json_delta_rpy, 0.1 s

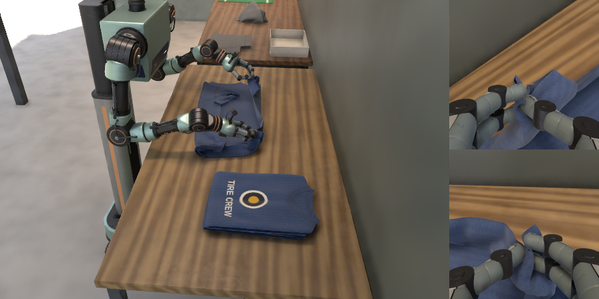R 534 -163 74, 85 37 -38, 38 -92 -5, 0, tips 0 -7 142, 12 8 144, -12 9 145. L 482 227 134, 87 -13 -48, -37 -82 -44, 0, tips 0 4 141, 12 -6 143, -12 -8 144. Base. Camera 628 -1482 924, -13 81 -58, 99 16 0

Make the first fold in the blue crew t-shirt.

{"right": {"position": {"x": -2.4, "y": 0.1, "z": -0.6}, "rotation": {"roll": 0.1, "pitch": -1.2, "yaw": 0.0}}, "left": {"position": {"x": -8.8, "y": -0.4, "z": -4.2}, "rotation": {"roll": -0.3, "pitch": -1.3, "yaw": -0.2}}}
